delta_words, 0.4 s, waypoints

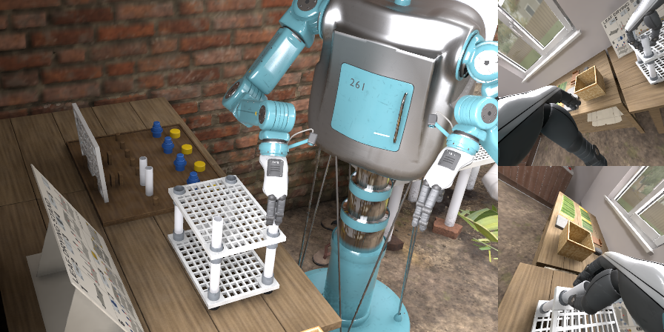R 117 812 1097, 3 100 4, -8 4 -100, 15, tips 15 29 124, 21 59 126, 4 58 125. L 430 728 1037, 0 100 0, 58 0 81, 96, tips 15 12 123, 21 -106 124, 4 -106 125. Base. Camera 1037, 4 53 85, 100 -7 0

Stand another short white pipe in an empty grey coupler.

R down 3 open 2t500499500i500501500m500501500 B500500500
